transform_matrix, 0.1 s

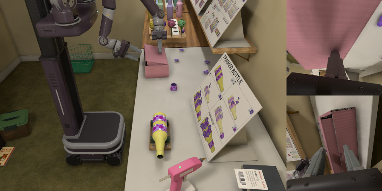R 394 -47 115, 88 5 -48, -48 -3 -88, 46. L 529 11 110, 4 -54 -84, 100 6 1, 0. Base. Camera 529 -1417 777, -7 82 -57, 100 5 -5
right matrix: 0.056 -0.478 0.877 0.394 -0.998 -0.034 0.046 -0.047 0.007 -0.878 -0.479 0.115; gripper: 0.046
left matrix: -0.043 0.998 0.035 0.529 0.842 0.056 -0.537 0.011 -0.538 0.006 -0.843 0.110; gripper: 0.000
base: 0.000 0.000 0.000

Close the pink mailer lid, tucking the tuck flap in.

right matrix: 0.056 -0.477 0.877 0.394 -0.998 -0.033 0.045 -0.048 0.007 -0.878 -0.478 0.115
left matrix: -0.045 0.999 0.030 0.527 0.843 0.054 -0.535 0.010 -0.536 0.001 -0.844 0.109
